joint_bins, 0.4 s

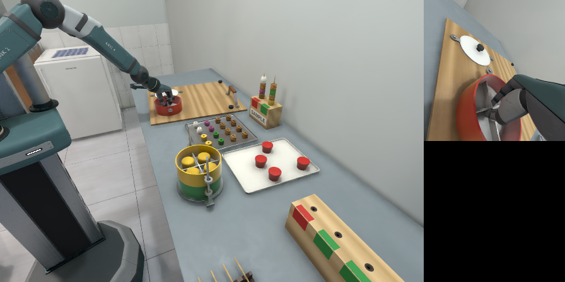R joints -100 51 91 -3 -13, -65 652 881, 11 11 -99, -35 94 7, 0, tips 15 35 124, 16 57 125, 7 44 70. Torso joints 665. Base. Camera 865 199 1382, -64 50 -58, 63 78 -2

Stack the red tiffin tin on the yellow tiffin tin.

130 124 133 127 127 0 128 128 128 128 128 128 128 128 125 128 128 128 128
